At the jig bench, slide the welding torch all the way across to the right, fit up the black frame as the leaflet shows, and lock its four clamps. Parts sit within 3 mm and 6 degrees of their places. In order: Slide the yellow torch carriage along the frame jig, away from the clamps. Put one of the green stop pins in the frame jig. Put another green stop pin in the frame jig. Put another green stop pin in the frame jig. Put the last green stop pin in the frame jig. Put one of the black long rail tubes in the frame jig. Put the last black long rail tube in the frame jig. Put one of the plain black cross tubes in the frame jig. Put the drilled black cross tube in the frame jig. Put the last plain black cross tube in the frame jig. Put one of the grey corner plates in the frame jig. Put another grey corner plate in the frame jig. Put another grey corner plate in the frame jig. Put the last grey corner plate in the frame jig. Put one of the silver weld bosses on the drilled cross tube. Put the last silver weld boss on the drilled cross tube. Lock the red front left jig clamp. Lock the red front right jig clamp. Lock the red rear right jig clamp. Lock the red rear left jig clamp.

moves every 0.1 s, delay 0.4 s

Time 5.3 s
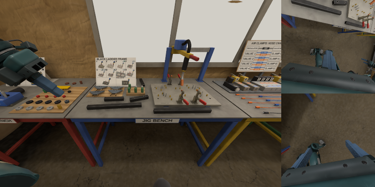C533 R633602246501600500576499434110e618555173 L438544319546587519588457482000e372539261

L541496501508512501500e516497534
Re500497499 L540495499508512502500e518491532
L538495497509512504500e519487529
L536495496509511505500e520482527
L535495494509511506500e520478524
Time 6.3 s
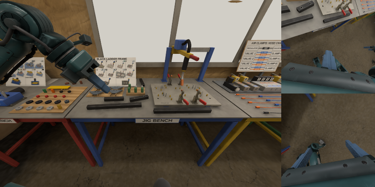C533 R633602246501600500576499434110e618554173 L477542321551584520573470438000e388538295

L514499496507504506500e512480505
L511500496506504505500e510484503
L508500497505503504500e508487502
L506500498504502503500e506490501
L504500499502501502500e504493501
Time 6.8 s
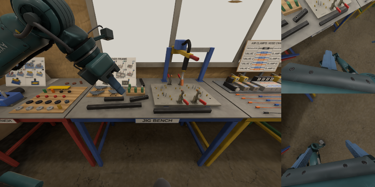C533 R633602246501600500576499434110e618554173 L489541318543586526567489426000e397526302

L502501499501501501500
hold
hold
hold
hold
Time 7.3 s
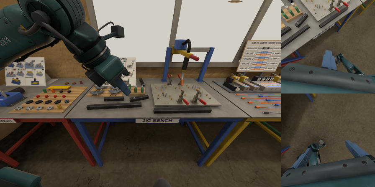C533 R633602246501600500576499434110e618554173 L493541317539587532564500423000e401520303

B503497501
B508494502
B513490503
B517486504
B521482505
B525479507
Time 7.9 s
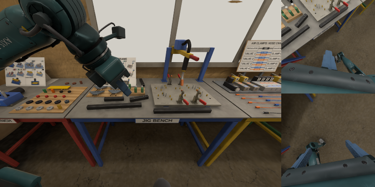C533 R634602246501600500575499434110e618554173 L493541317539587532563500422000e402520303

B529476508
B533473508
B537471509
B540468510
B543466511
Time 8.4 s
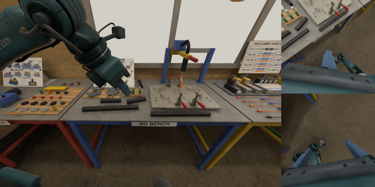C533 R633602246501600500575499434110e618554173 L493541317539587532563500422000e401520303

B544464511
B546463512
B548461512
B549461512
B549460512
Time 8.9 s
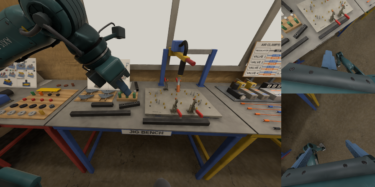C533 R633602246501600500576499434110e618554173 L493541317539587532563500422000e401520303

B549461513
B550460513
B549461512
B548461512
B546463512
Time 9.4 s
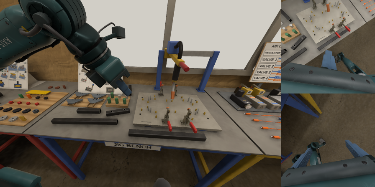C533 R633602246501600500576499434110e618554173 L493541317539587532563500422000e401520303

B544465511
B542466510
B539468510
B535471509
B533474508
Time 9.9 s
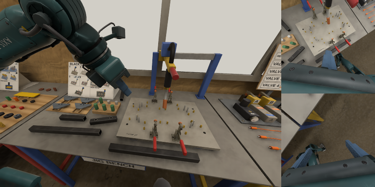C533 R633602246501600500576499434110e617554173 L493541317539587532563500422000e401520303

B529477507
B525479507
B521483506
B517486504
B512490503
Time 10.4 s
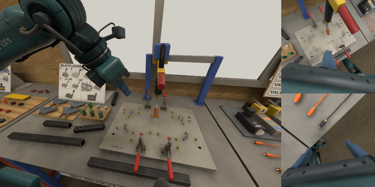C533 R633602246501600500576499434110e618554173 L493541317539587532563500422000e401520303

B507494502
hold
hold
hold
hold
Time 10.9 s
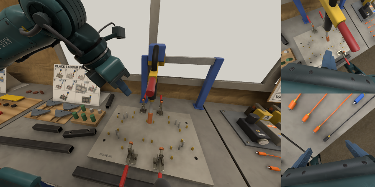C533 R633602246501600500576499434110e618554173 L493541317539587532563500422000e401520303

hold
hold
hold
hold
hold
hold
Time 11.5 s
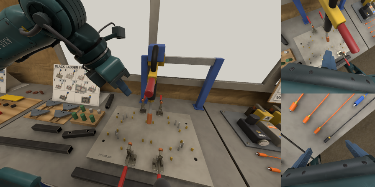C533 R633602246501600500576499434110e618554173 L493541317539587532563500422000e401520303

L512498501
L524497503
L530497503
L527497502
L522498500
L521499498
L528500495
L540500492e536485508
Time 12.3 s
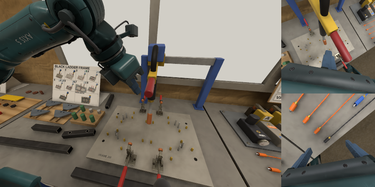C533 R633602246501600500575499434110e618554173 L502540318538587532563500422000e408517307

L550500491
L552500490
L553500490
L553500490
L554500490
